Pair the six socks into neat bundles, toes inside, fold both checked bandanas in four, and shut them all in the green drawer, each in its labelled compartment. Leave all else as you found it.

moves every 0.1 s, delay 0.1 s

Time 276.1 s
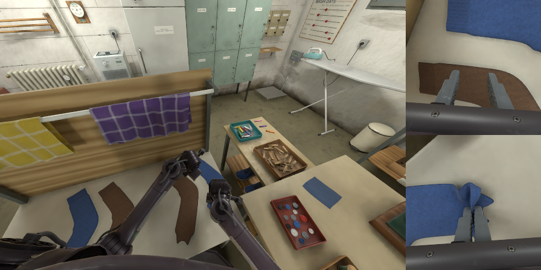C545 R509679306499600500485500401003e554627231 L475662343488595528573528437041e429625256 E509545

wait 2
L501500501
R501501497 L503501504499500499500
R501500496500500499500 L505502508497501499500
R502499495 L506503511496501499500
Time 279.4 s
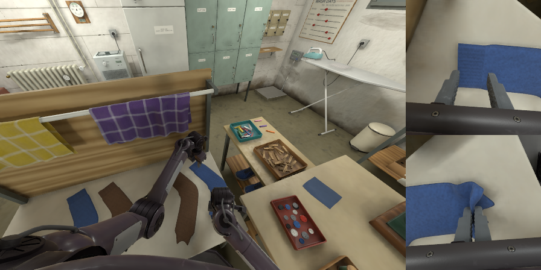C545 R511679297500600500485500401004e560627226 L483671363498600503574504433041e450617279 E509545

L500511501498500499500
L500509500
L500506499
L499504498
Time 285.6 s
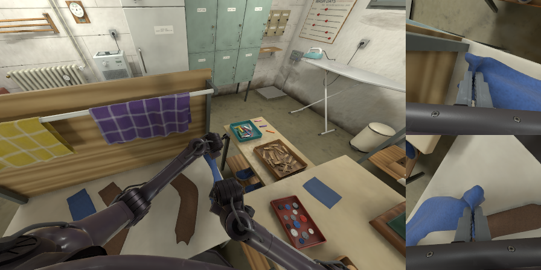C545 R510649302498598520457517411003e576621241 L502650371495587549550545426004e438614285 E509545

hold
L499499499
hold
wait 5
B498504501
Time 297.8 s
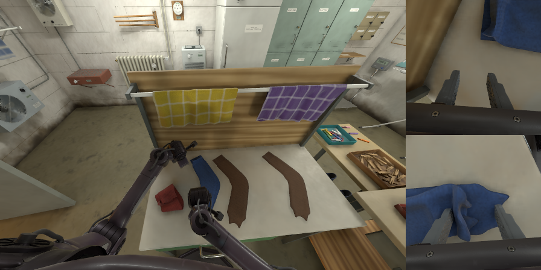C545 R491679298501600501458502409061e551627236 L463661363494591541550538422040e423622264 E509545

hold
hold
L500499499
hold
R501500499
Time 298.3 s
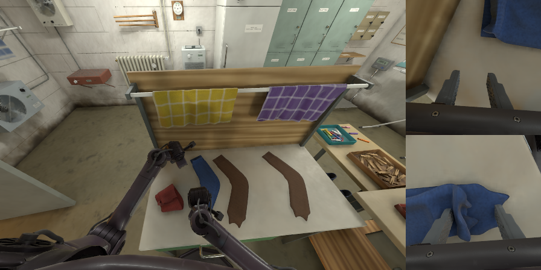C545 R491679298501600501458502409061e551627236 L461661362495591541551537422040e424623263 E509545

R501501499
R501502499
hold
hold
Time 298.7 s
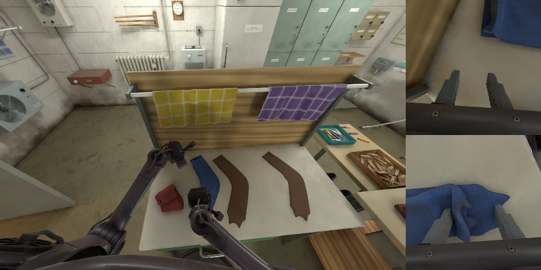C545 R491679298501600501458502409061e551627236 L461661362495591541551537422040e424623263 E509545

R501501500
R501502500
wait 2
R501501499500500500493
R501501500
R502502501
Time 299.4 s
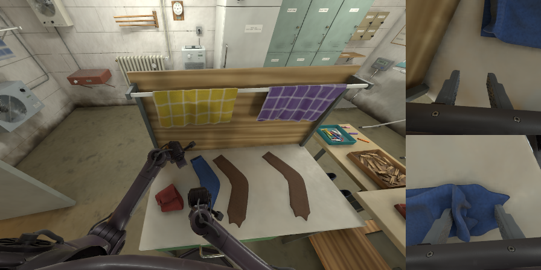C545 R491679298502600502458502409061e551627236 L461661362495591541551537422040e424623263 E509545

R503501502
R503501502499500501493
R503502503
R502501502500500500493
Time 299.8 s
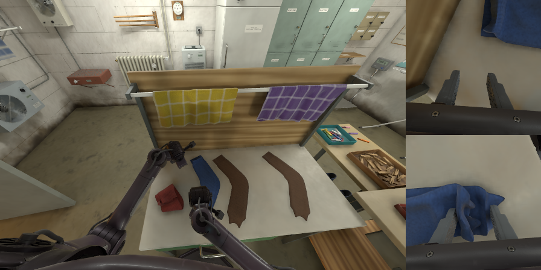C545 R492679299501600502458502409047e551627236 L461661362495591541551537422040e424623263 E509545

R503501503
R503502503499500500493
R503502503
R503501502500500500493
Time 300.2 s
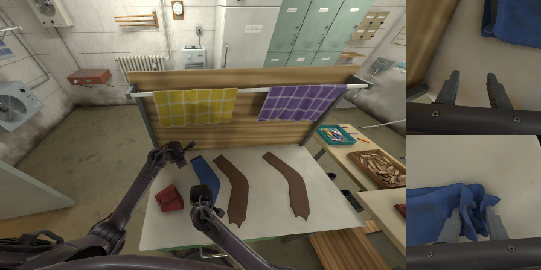C545 R492679301501600502458502409033e550627237 L461661362495591541551537422040e424623263 E509545

R503502503
R503502503500500500493
R503501503
R503502502499500500493
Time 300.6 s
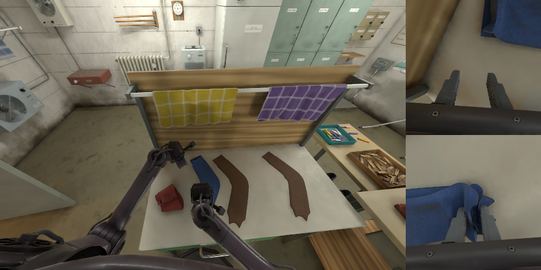C545 R493679303501600502458502409019e550627237 L461661362495591541551537422040e424623263 E509545

hold
R502502500500500500495
hold
R501502499500500500497
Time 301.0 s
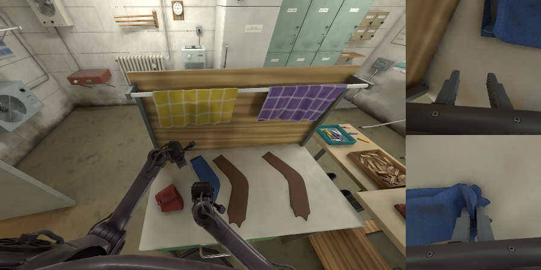C545 R493679304501600501458502409009e549627237 L461661362495591541551537422040e424623263 E509545

hold
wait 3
Re500501494
hold
Re500501491
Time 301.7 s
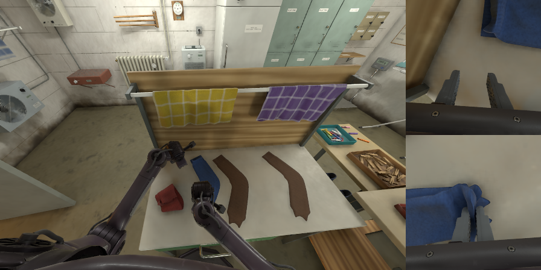C545 R493679304501600501458502409008e549627237 L461661362495591541551537422040e424623263 E509545

hold
hold
Re498501493
R502501498 L499499499
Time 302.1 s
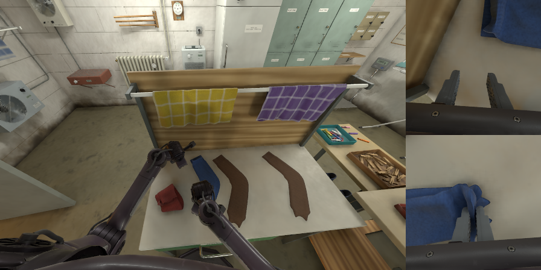C545 R493679304501600501458502409008e550627235 L461661362495591541551537422040e424623263 E509545

R502500497 L497498498
R501499495499500501500 L493498497
R501498492 L488498496
R501496488499499500500 L485498495
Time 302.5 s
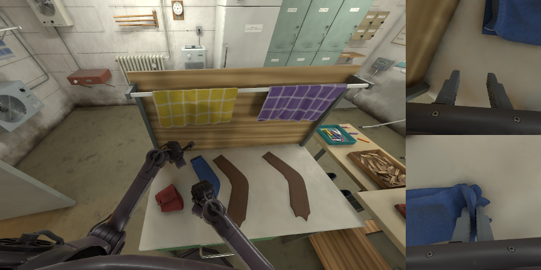C545 R494679303501600501457501409008e550627232 L460661362495591541551537422040e423623261 E509545

R502495484500498500497 L483497495
R502494484500497501500 L484497495
R502493486501497501500 L485498495
R503489493502496500500 L487498496
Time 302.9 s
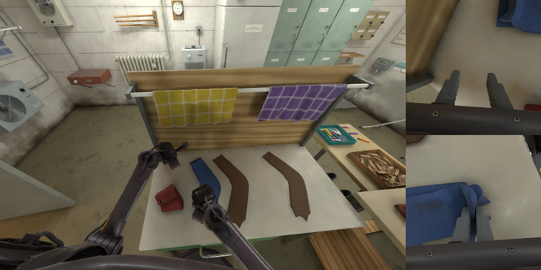C545 R494677297500600500460500408008e553628228 L452660360495591541551537422040e423624258 E509545

R504485500502495500500 L488499496
R503481507503494500500 L488499496
R504480512504493500500 L488498497500500500500
R504481515504492500500 L489498497
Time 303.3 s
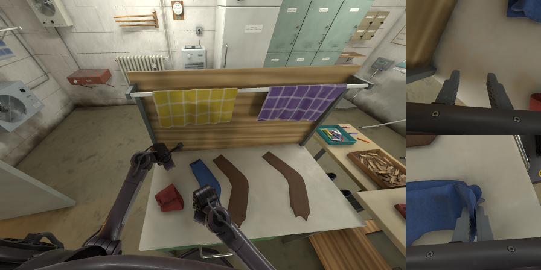C545 R495671297500600504467503406008e555627228 L446660358495591541551537422040e423625255 E509545

R504483516504491499500 L490498496
R504484518504490499500 L491498496
R504485520504490500500 L491498497
R504487520504490499500 L490498497
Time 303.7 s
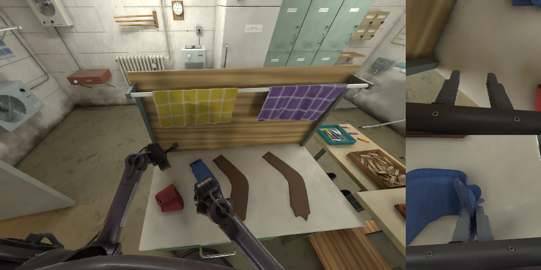C545 R497663305500600510479509403007e555627232 L442659357495591541551537422040e424625253 E509545

R504489521504489499500 L490498496
R503492522503488499500 L490498496
R502495523503487498500 L490498496
R502497524503487498500 L490498497
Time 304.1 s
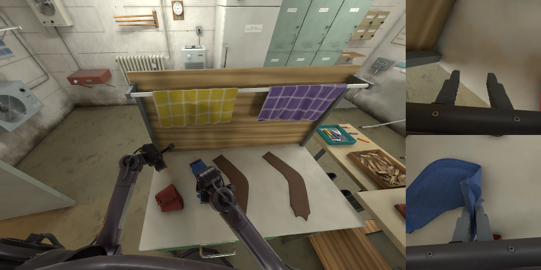C545 R498659314499599515496515401007e552627237 L437659356495591541551537422040e425626251 E509545

R501500523503487498500 L492498497
R500503522503487498500 L494498498
R500506521502488498500 L497499498500500500500
R499508521501488499500 L499499498
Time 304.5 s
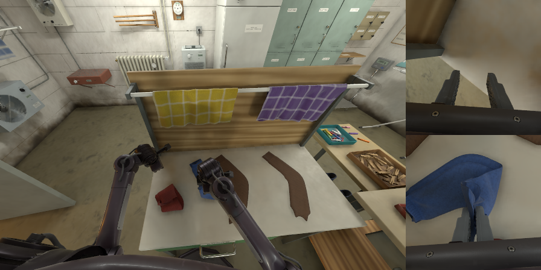C545 R498659325499598518516518403007e549626242 L433659355495591541551537422040e427626250 E509545

R499510521501488498500 L500499499
R498512519501489498500
R498514518500490498500
R498515516500491499500
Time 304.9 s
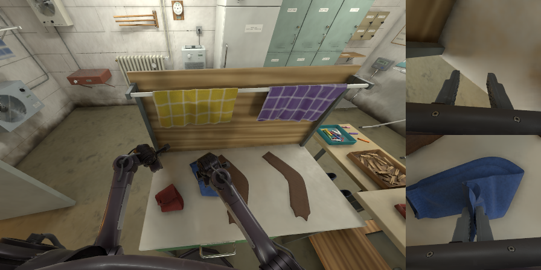C545 R497664334498598519534518408007e545624248 L433659355496591540551537422040e427626250 E509545

R498516514501492499500
R499517512501492499500
R499516510501493499500
R499512507500495499500
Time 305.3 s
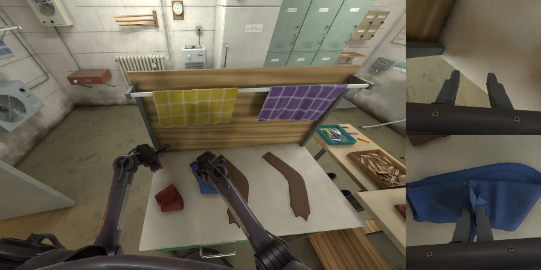C545 R496671341498598519546518413007e543622253 L433659355495591540551537422040e427626250 E509545

R499508504500497499500
R500504502501498500500
hold
hold
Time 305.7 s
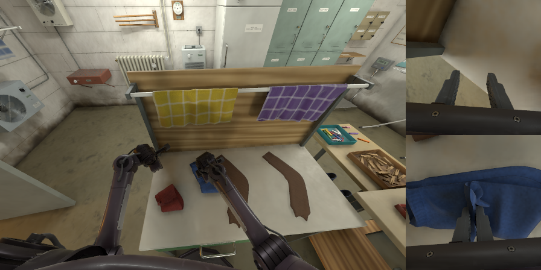C545 R495675344498598519550517415007e543621255 L433659355495591540551537422040e427626250 E509545

hold
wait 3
R501500499500500500527
hold
R501499498
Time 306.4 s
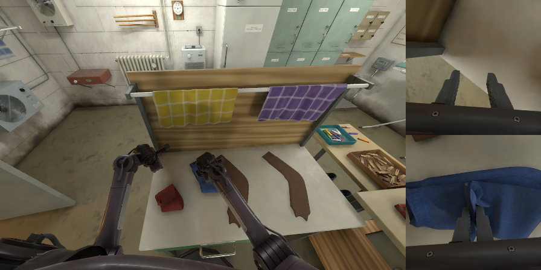C545 R495676344498598519550518415007e543621255 L433659355495591540551537422040e427626250 E509545

hold
hold
R500499499
hold
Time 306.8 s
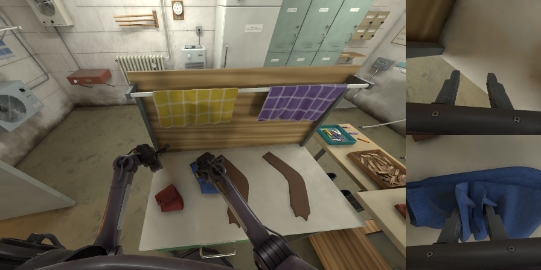C545 R495675344498598519550518415034e543621255 L433659355495591540551537422040e427626250 E509545

R501499499
R502498498
R502498497
hold
hold
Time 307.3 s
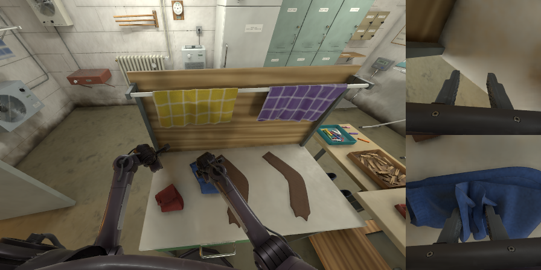C545 R496675343498598519550518415034e543621254 L433659355495591540551537422040e427626250 E509545

hold
hold
R501495498 L502499499500500500503
R501490498 L504499499
R502484497 L506499500499500500500
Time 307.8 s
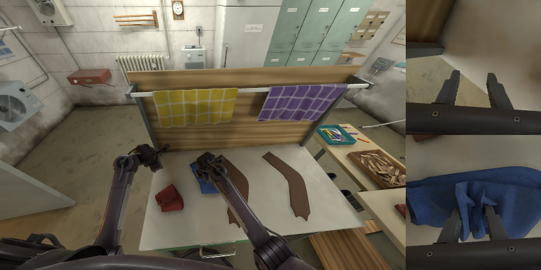C545 R496674343498598519550518415034e543622254 L433659355496591540551537422040e427626250 E509545

R502479496 L508499502
R506477495 L512499503499500500500
R511478493500502500500 L515500502498500500500
R518483490499503500500 L519500503497500500500
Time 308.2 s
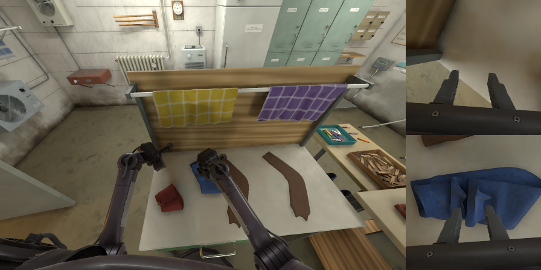C545 R497665342498598519550518415034e543622253 L437659356496592539551535421043e428626252 E509545

R523489487499504501500 L520500504497500500500
R527494486499505501500 L522501503497500500500
R529497485499506501500 L522501503496500500500
R531498484500506501500 L522501504496500499500
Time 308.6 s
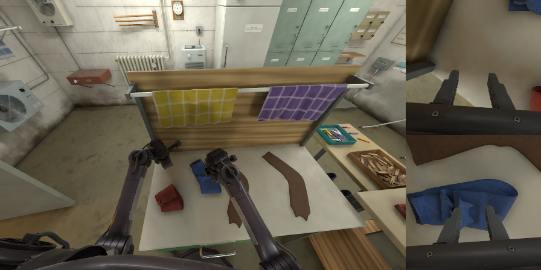C545 R507661336498598518544517412034e545624247 L446660358496594534551531420043e431626257 E509545

R531498484500506501500 L523502504496500499500
R530498484499506500500e502503482 L523502503496500500500
R530498484499506501500 L523502503496500500500
R530498484499507501500 L523503503496500499500
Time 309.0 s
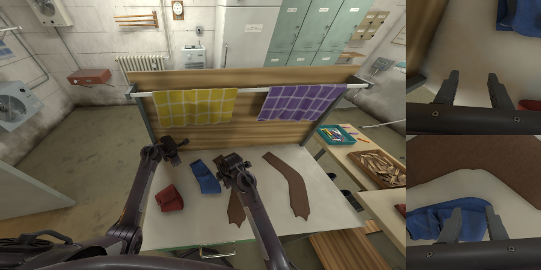C545 R521660330498598518536517408034e548627238 L455661361497596528551525418043e436625263 E509545

R529499484499507501500 L523503503495500499500
R529499483499508501500 L524504502495500499500
R530500482499508501500 L524505502495500500500
R529500482499508501500 L524506501494500500500
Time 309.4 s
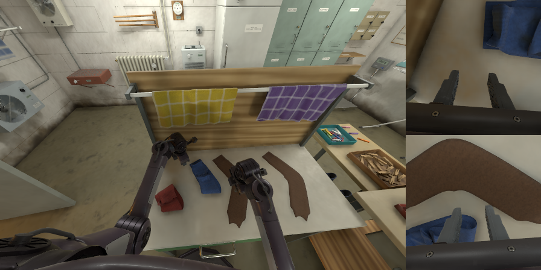C545 R534660323498599516524517404034e548627228 L465663362498598520552518416043e441623269 E509545

R528500483498508501500 L523505502494500499500
R529499483498508501500 L524505502495500499500
R528499483499508501500 L523505502495500499500
R525500484499508500500 L520505501495500499500
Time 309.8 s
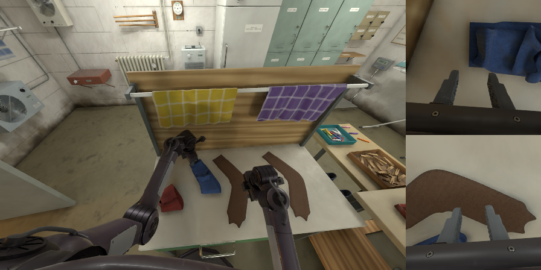C545 R546660316498599515512515402034e546627221 L476666364498599511552511415043e446619275 E509545

R521500486499507500500 L518504501496500499500
R515499490499504500500 L513503501497500500500
R509499494500502500500 L508501500498500500500
R504499497
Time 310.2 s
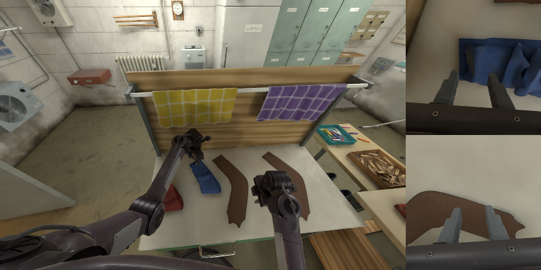C545 R555660311498599513504513401034e544627217 L483668365499600505552505415043e450616280 E509545

R501500498500501500500 L500499499
hold
hold
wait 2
R499499499
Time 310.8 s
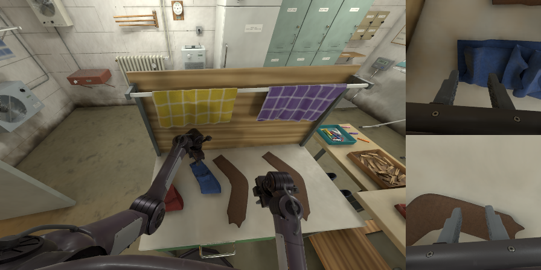C545 R555660311498599514503514401034e544627216 L483668365499600505552505415043e450616281 E509545

hold
R499499499
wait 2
L500501500
L500503500499499500500
L500506501498498499500
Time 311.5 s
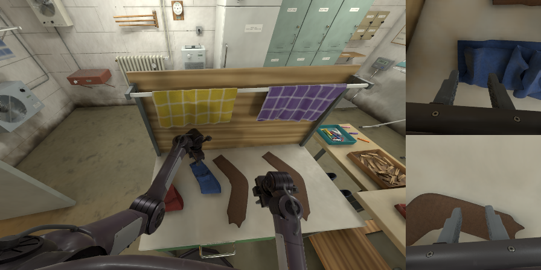C545 R555660311498599514503514401034e544627216 L483668365499600505552505415043e450616281 E509545

L501509502497497499500
L501512502497497499500
L501513502497498499500
L500513500497499499500
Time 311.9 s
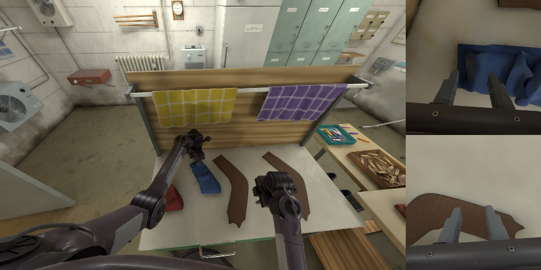C545 R555660311498599514503514401034e544627216 L484673366500600500555500417043e451614284 E509545

L500510500498500499500
L500508499499500499500
L500505499
hold
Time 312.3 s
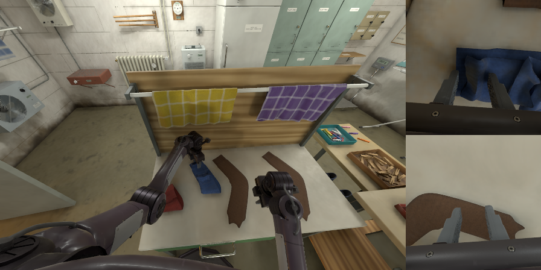C545 R555660311498599514503514401034e544627216 L484678366502600497556497417043e451612286 E509545

hold
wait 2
L500500499
L500501499
L499502499
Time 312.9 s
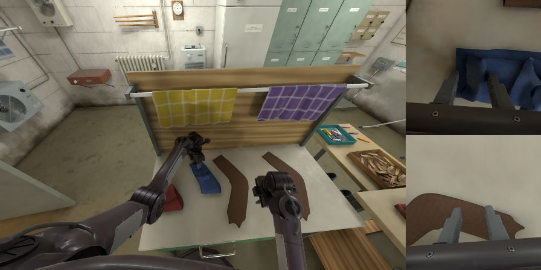C545 R555660311498599514503514401034e544627216 L484678366502600497556497417043e450612286 E509545

L499503498
L500502498
hold
hold
L500503498
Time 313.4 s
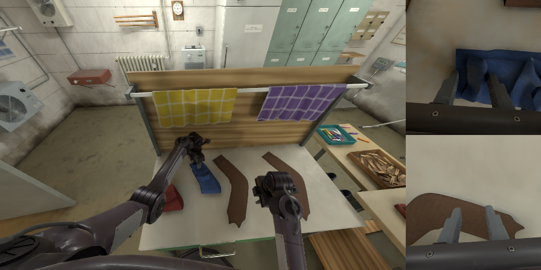C545 R555660311498599514503514401034e544627216 L484679367502600498556497417043e450612287 E509545

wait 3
L500502498499500500493
L500502497
L501502496
hold
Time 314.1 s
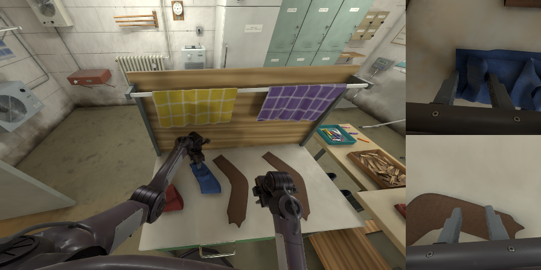C545 R555660311498599514503514401034e544627216 L484679367502600497556497417043e450611287 E509545

L501502495500500500493
L501502495
L501502496500500500493
L501503496
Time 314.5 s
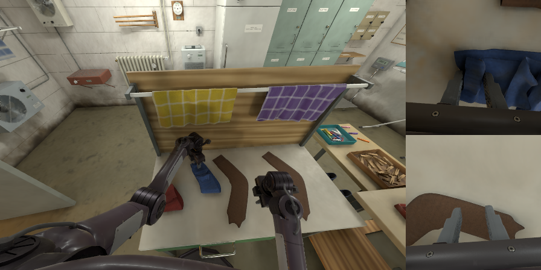C545 R555660311498599514503514401034e544627216 L485679366502600497556497417025e451612286 E509545

L501503496500500500493
L501503495
L501503496500500500493
L501504495
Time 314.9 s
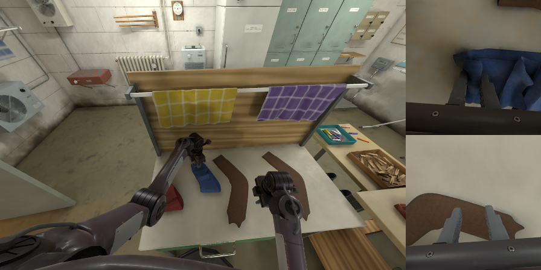C545 R555660311498599514503514401034e544627216 L485679365502600498556497417017e451613285 E509545

L501504496499500500496
hold
L500504497500500500497
hold
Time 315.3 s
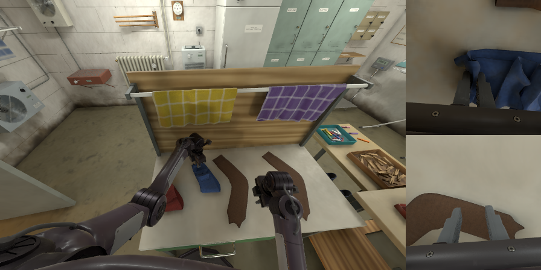C545 R555660311498599514503514401034e544627216 L486679365502600497556497417007e451613285 E509545

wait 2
L499504497499500500497
L500499499500500500504
hold
Le504502496
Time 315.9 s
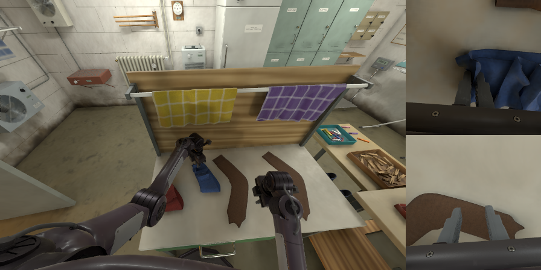C545 R555660311498599514503514401034e544627216 L486679365502600497556497417006e451613285 E509545

Le506503493
L499500498e506503495
L499500498500501500500e505502497
L500500499e506500498
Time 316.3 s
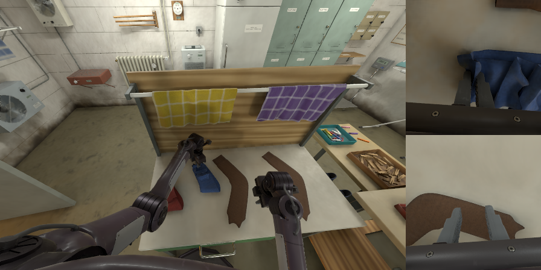C545 R555660311498599514503514401034e544627216 L486679365502600497556497417007e453614282 E509545

Le506499499
hold
Le506498501
hold
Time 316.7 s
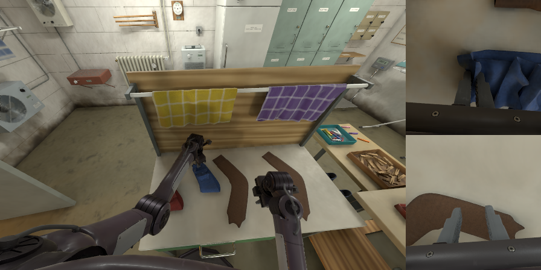C545 R555660311498599514503514401034e544627216 L486679365502600497555496417007e454615281 E509545

L500500498e507497502
L499500497
L500499496501500501500
L500494496502500502500
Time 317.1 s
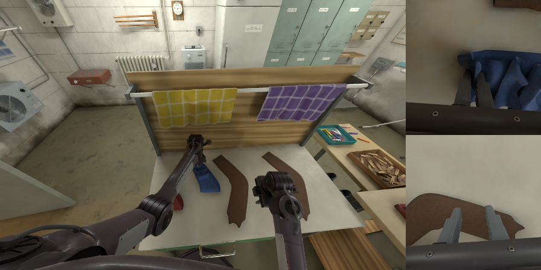C545 R555660311498599514503514401034e544627216 L486679364503600497555496417007e457615280 E509545

L500489497503500502500
L500485497504500502500
L501483496504500503500
L502484494504500503500
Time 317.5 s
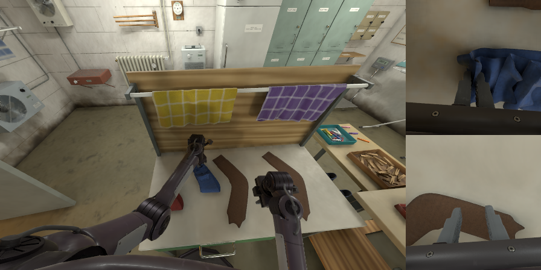C545 R555660311498599514503514401034e544627216 L486675363499600502555502417007e455617278 E509545

L502485493504501503500
L504486492504501503500
L505487491505501503500
L505489489505501503500
